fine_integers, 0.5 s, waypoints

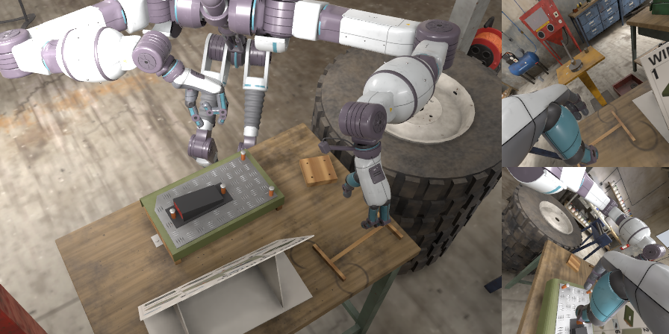R 516 75 238, 29 16 -94, -28 96 8, 22, tips 21 28 153, 22 86 155, 9 54 93. L 706 506 205, -13 -12 -98, -72 -67 17, 68, tips 22 -13 153, 33 -102 155, 9 -102 154. Base. Camera 1430 372 1255, -60 -12 -79, -19 98 0
51594,7527,23779,-3782,27917,1721,2173,2101,2829,15340,2243,8648,15457,869,5436,9265,70639,50621,20506,27345,-11866,-1046,6848,2155,-1315,15303,3343,-10216,15459,934,-10189,15405,0,0,0

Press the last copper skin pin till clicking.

50977,13485,20541,1503,27910,841,1220,2113,3223,15345,2262,8324,15462,869,5436,9365,70659,50600,20485,27339,-11865,-1035,6868,2176,-1335,15302,3345,-10196,15459,925,-10164,15398,1,-6,-2
